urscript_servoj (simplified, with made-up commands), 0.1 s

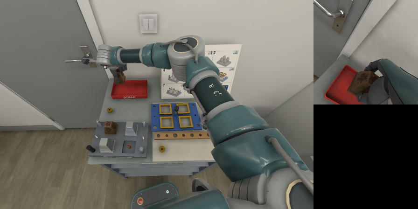R joints 88 7 -107 60 -120 64 -100, 708 33 136, -2 0 -100, 97 -24 -2, 45, tips 15 17 125, 24 77 125, 6 77 125, -10 42 56, -22 41 51. Torso joints 787. Base. Head -16 55. Camera 126 -21 647, 55 -16 -82, -27 -96 0
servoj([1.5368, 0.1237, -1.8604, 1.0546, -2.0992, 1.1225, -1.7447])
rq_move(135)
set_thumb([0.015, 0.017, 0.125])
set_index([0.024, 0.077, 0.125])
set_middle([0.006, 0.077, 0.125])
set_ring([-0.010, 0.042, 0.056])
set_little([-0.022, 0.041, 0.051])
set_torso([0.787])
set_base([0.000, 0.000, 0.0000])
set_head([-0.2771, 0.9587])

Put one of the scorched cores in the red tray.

servoj([1.4799, 0.0816, -1.8763, 0.9491, -2.1207, 1.0582, -1.7647])
rq_move(174)
set_thumb([0.018, 0.056, 0.111])
set_index([0.022, 0.056, 0.121])
set_middle([0.006, 0.055, 0.118])
set_ring([-0.011, 0.042, 0.056])
set_little([-0.021, 0.041, 0.051])
set_base([0.000, 0.000, -0.0003])
